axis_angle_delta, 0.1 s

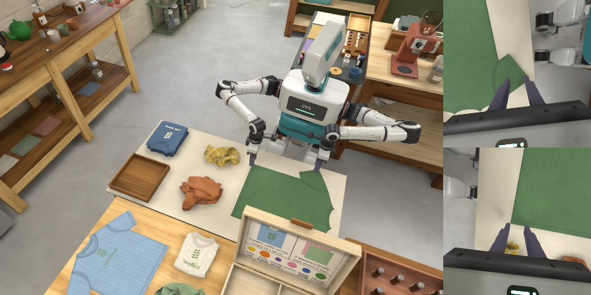R 462 -145 857, 0 0 -100, 99 16 0, 38. L 353 161 869, 0 0 -100, -99 -11 0, 38. Base. Camera 1322 134 2018, -57 -31 -76, -48 88 0

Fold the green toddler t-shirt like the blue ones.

right position: 0.3 0.6 -1.3; rotation: -0.02 -0.02 -1.00 2.6
left position: 0.0 0.0 0.0; rotation: 0.00 0.81 -0.59 0.2
base: 0.0 0.0 0.0
